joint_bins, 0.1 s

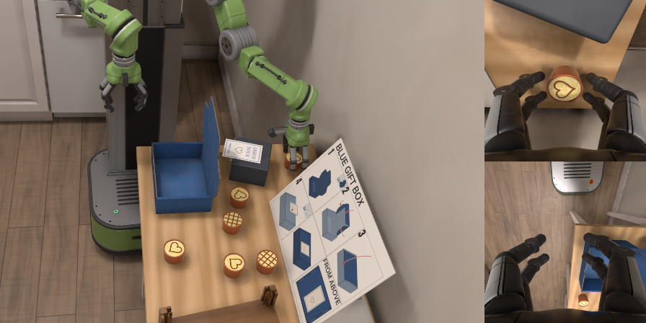R joints -17 -51 91 72 122 146 48, 372 -110 173, 0 0 -100, 0 100 0, 58, tips 18 -37 147, 18 36 147, -18 36 147, -18 -36 147. L joints 21 11 20 70 34 -120 15, 505 397 36, 0 13 -99, -100 7 1, 63, tips 18 39 147, 18 -39 147, -18 -39 147, -18 39 147. Torso joints 832. Base. Camera 1623 -216 1264, -65 26 -71, 23 96 14

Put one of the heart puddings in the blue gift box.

128 128 128 128 128 128 128 117 128 128 128 128 128 128 128 128 128 128 128 128 128 128 128 128 128 129 128 127 128 128 128 128 128 128 128 128 128 128 128 128 128 128 128 128
